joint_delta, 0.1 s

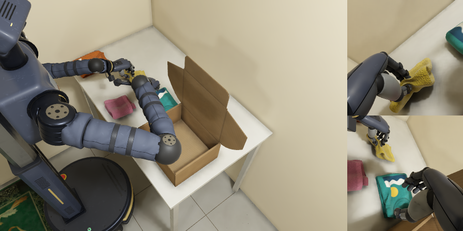R joints 74 47 -91 123 51 -55 40, 453 -70 958, 0 0 -100, 70 71 0, 50, tips 15 14 125, 21 79 126, 4 79 126, -12 80 122, -27 82 109. L joints 0 30 -28 116 -10 -56 44, 503 192 842, 32 0 -95, -95 0 -32, 5, tips 12 -34 124, 21 -53 125, 4 -54 126, -13 -48 122, -27 -49 110. Torso joints 746. Base. Camera 79 -804 1933, 34 48 -81, 81 -58 0

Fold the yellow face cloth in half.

R500500500500500500500501t500499500i500500500m500500500r500500500l500500500 L471498503499470526514495t504489497i500506498m500505497r500500500 B500500500
